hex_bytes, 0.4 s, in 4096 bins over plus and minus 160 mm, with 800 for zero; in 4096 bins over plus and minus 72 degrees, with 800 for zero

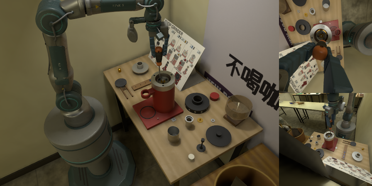R 14 603 814, 0 100 0, -100 0 0, 31. Base. Camera 980, -7 73 68, 100 10 0

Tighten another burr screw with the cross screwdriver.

78F784803802801D40C39800800800
